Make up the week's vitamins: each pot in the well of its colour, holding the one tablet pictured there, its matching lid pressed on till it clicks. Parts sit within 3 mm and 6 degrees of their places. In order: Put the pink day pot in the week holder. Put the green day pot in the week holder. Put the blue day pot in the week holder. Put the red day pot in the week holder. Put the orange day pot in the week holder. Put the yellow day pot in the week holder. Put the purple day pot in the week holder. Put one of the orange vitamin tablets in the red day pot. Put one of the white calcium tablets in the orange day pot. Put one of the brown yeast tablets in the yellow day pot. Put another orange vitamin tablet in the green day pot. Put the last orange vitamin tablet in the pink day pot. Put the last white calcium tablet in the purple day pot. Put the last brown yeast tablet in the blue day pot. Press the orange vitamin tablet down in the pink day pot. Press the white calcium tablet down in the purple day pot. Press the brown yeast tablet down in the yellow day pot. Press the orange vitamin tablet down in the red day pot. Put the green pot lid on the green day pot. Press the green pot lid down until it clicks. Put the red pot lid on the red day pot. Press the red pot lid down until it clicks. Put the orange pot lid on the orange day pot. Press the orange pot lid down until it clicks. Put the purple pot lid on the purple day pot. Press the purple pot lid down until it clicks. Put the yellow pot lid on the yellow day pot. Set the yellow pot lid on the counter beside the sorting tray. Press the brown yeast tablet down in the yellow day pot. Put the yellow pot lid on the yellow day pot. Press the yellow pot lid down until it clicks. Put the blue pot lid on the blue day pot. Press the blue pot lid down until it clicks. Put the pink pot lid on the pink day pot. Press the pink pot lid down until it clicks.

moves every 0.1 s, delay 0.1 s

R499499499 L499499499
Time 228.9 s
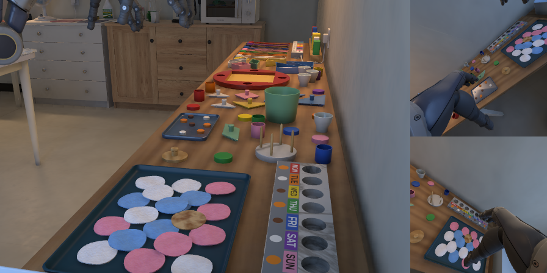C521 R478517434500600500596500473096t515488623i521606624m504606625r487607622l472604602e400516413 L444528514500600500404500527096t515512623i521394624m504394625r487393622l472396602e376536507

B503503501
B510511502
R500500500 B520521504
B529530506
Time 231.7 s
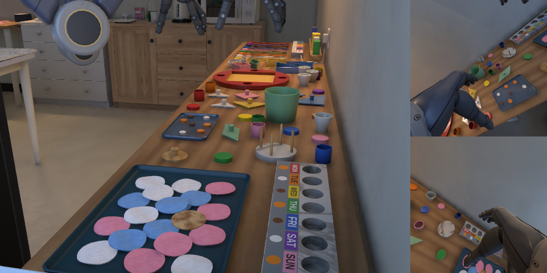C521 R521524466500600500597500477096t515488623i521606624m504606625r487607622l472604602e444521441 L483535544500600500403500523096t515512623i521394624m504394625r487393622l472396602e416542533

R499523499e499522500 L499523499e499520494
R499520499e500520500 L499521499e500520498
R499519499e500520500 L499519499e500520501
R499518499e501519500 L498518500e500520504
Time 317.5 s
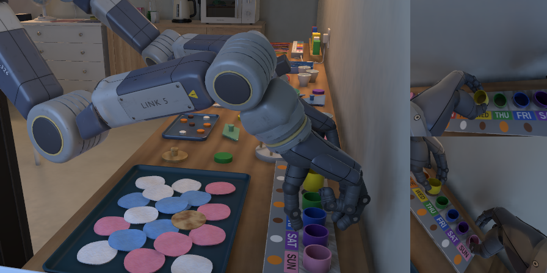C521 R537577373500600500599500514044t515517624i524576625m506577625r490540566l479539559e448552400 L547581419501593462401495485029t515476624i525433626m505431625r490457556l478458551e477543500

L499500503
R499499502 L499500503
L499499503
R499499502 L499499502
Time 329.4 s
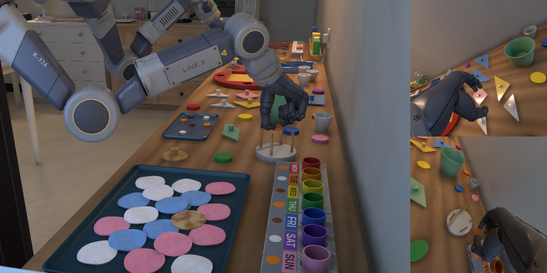C521 R538577461499600500581500558006t518531607i518561608m506543569r490541561l479540555e451555426 L520562586500600500401500486045t516483624i524423626m506423625r490459566l479461559e438562568

R527511466500507499500
R518515476500506499500
R510516486500504499500
R503510494499502500500
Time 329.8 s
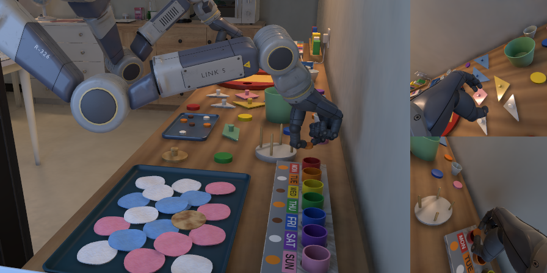C521 R552582445500600501587500549006t518531607i518561608m506543569r490541561l479540555e456550422 L520562586500600500401500486045t516483624i524423626m506423625r490459566l479461559e438562568

hold
hold
hold
R499500499
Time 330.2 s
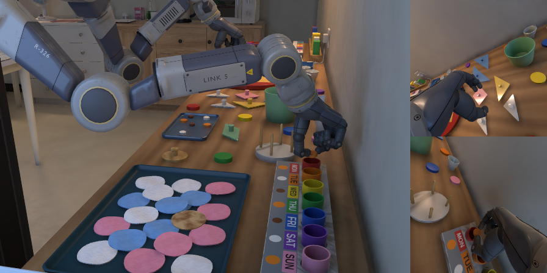C521 R553585443500600500588500547006t518531607i518561608m506543569r490541561l479540555e456549422 L520562586500600500401500486045t516483624i524423626m506423625r490459566l479461559e438562568

R499502499t500503498m500500499r500501499l500500499 L495497501
R498507499i500497499m500501498r500501498l500501498 L487493504
R498509500t500504498i501495499m500500497r500501498 L476491508
R498506500m500500497r500501498l500501498 L464493513
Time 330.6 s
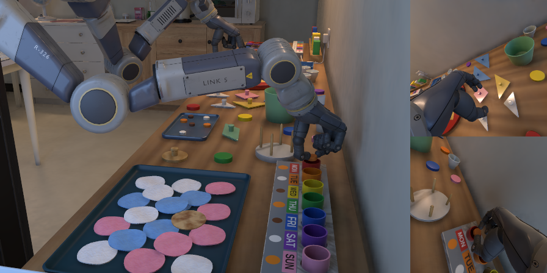C521 R553587443500600500588501547006t518532606i518561608m506544567r490542560l478541554e456550422 L516560587500600500401500486045t516483624i524423626m506423625r490459566l479461559e438562568

R499502500t500502499i500497499m500500499r500500499l500500499 L457496516
R500502500t500500499i500501500m500500502r500500501l500499501 L454498518
Rt500498500i500502500 L454501518
R500502500t500497500i500504500r500500501 L456503517
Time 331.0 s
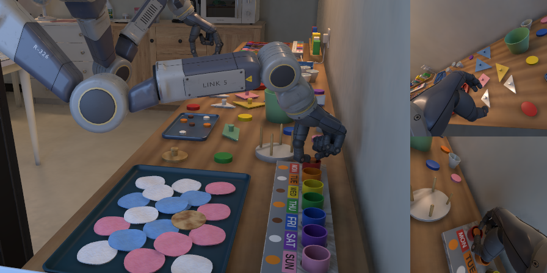C521 R553588444500600500588500547006t518531606i518561608m506544567r490542559l478541553e456550422 L497559595501600500401501486045t516483624i524423626m506423625r490459566l479461559e430565566

R499496500t500495500i499505500 L463504514e483504496
R497486501500501500500t500494502i499507501m500500502r500499502l500500502 L472506510
R490478508t499498500i499504500m500500503r500500502 L483505506
R478477520500502500500i500501500m500500504r500500502l501499503 L492502502
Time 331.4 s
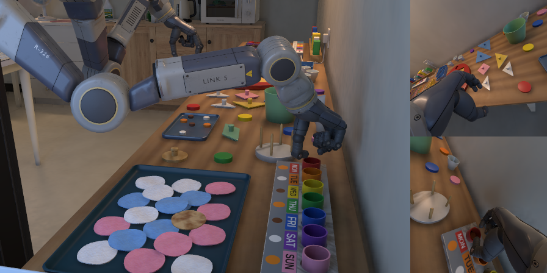C521 R553586444500600500589500547014t518526606i517566608m506544568r490542560l478540555e456550422 L484561601501600500401501486045t516483624i524423626m506423625r490459566l479461559e422567563

R468482529500503500500m500500504r500500502l501499503
R463489533500503500500t500501500m500500503
R462495534500502500500m500500502r499500502l500500502
R462499535500502500500r499500502
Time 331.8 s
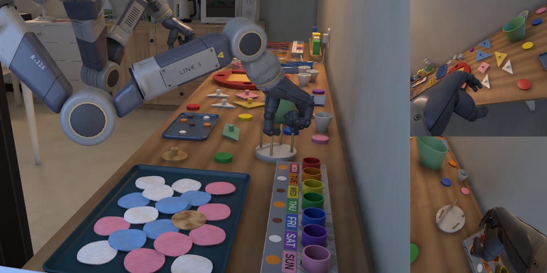C521 R541578456500600500590500543014t517526606i517567608m506544573r490541563l479539558e449557426 L482562601500600500401500486045t516483624i524423626m506423625r490459566l479461559e422567563

R461501535500502501500m500500501
R461502535500502501500r500499501
R462503535501502500500
R462505535501502500500r500499501
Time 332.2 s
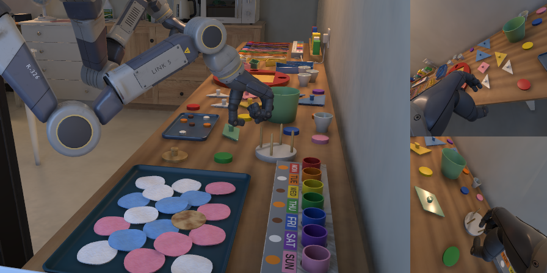C521 R522579474500600500592500540014t517527606i517567608m506543574r490541565l478539559e439564430 L482562601500600500401500486045t516483624i524423626m506423625r490459566l479461559e422567563

R462506535500502501500
R462507534500502501500
R462508534500503500500
R462509535
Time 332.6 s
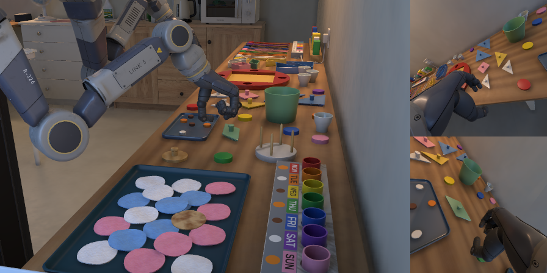C521 R507581488500600500593500537013t517527606i517567608m506543574r490540566l478539559e431568434 L482562601500600500401500486045t516483624i524423626m506423625r490459566l479461559e422567563

R463510534500502500500
R464512532500503500500
R470512526500502500500
R479513518500502501500
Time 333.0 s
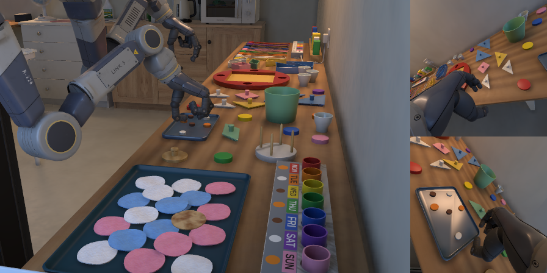C521 R490587505501600500594499533014t517527606i517567608m506543574r490540566l478539559e426570437 L482562601500600500401500486045t516483624i524423626m506423625r490459566l479461559e422567563

R487510511
hold
hold
hold
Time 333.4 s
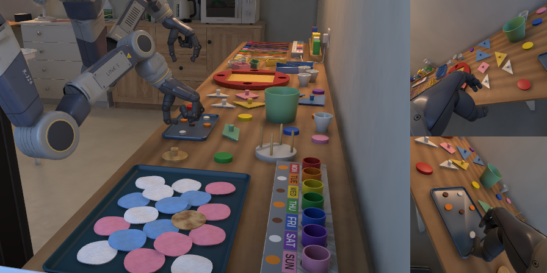C521 R485590509500600500595500531014t517527606i517567608m506543574r490540566l478539559e424570438 L482562601500600500401500486045t516483624i524423626m506423625r490459566l479461559e422567563

hold
R499508500
R499517500
R499516499
R499510499t500504500i500496500
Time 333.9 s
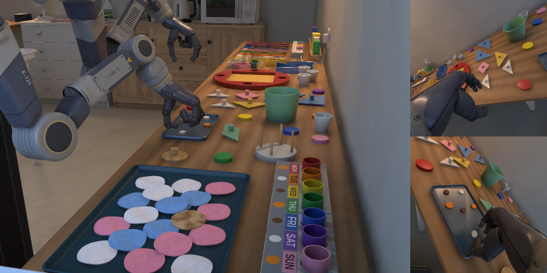C521 R485594509500600500595500531014t517527606i517567608m506543574r490540566l478539559e423571438 L482562601500600500401500486045t516483624i524423626m506423625r490459566l479461559e422567563

R499505499t500505500i500495500
R499502500i501495500
Ri501495500
Ri501495500
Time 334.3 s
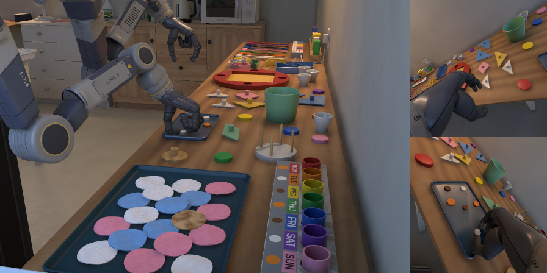C521 R485597509500600500595500531007t517531606i518563608m506543574r490540566l478539559e422571437 L482562601500600500401500486045t516483624i524423626m506423625r490459566l479461559e422567563

Rt501498500i500499500
Rt501500499i500499499m500500499r500500499l501500499
Rm500500497r500500497l501500498
R499498499t500502499i500497499l501500497
